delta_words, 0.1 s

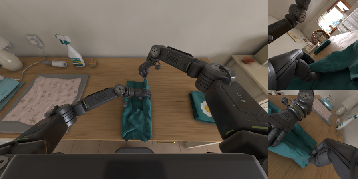R 73 505 472, 20 98 -1, -98 20 7, 0, tips 13 33 105, 18 43 106, 4 39 105, -11 38 103, -23 40 92. L 88 564 324, 56 83 4, -82 56 -5, 19, tips 13 -22 105, 18 -54 106, 3 -54 105, -11 -55 102, -24 -54 92. Base. Head 0 54. Camera 1403, 0 82 58, 100 0 0

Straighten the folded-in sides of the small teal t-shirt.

R right 0t505536478i497478488m501490494r500500500l500501500 L left 3 down 1 near 1 tipaway 0 close 10t500495500i500507500m500505500r500504500l500505500
